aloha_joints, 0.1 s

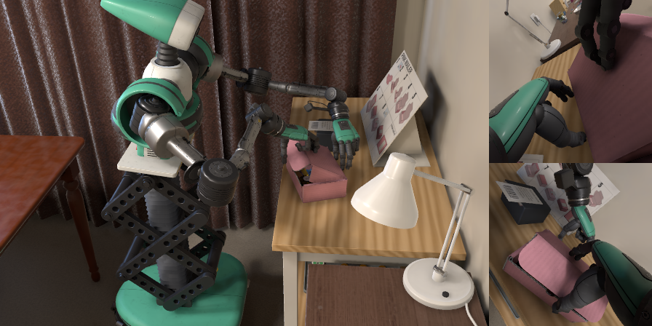R joints 74 44 -79 129 33 -70 61, 446 -6 916, 15 8 -99, 88 45 17, 91, tips 15 -6 125, 23 101 126, 6 100 125, -10 40 66, -21 39 59. L joints 63 30 -54 76 88 -62 -42, 581 50 859, 0 -16 -99, -33 93 -15, 68, tips 15 -5 124, 24 -88 126, 6 -88 126, -10 -40 66, -21 -39 60. Torso joints 234. Base. Camera 517 -1490 1798, -14 84 -52, 99 13 -5
[1.093, 0.527, -0.945, 1.326, 1.537, -1.084, -0.732, 0.71, 0.015, -0.005, 0.124, 0.024, -0.088, 0.126, 0.006, -0.088, 0.126, -0.010, -0.040, 0.066, -0.021, -0.039, 0.060, 1.298, 0.765, -1.384, 2.255, 0.582, -1.227, 1.062, 0.95, 0.015, -0.006, 0.125, 0.023, 0.101, 0.126, 0.006, 0.100, 0.125, -0.010, 0.040, 0.066, -0.021, 0.039, 0.059, 0.234, 0.000, 0.000, 0.000]

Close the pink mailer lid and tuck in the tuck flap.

[1.093, 0.526, -0.945, 1.325, 1.537, -1.084, -0.733, 0.71, 0.016, -0.005, 0.124, 0.024, -0.088, 0.126, 0.006, -0.088, 0.126, -0.010, -0.040, 0.066, -0.021, -0.039, 0.060, 1.326, 0.723, -1.374, 2.188, 0.671, -1.244, 1.021, 0.79, 0.015, 0.001, 0.126, 0.024, 0.098, 0.126, 0.006, 0.098, 0.126, -0.010, 0.040, 0.064, -0.021, 0.039, 0.058, 0.234, 0.000, 0.000, 0.000]
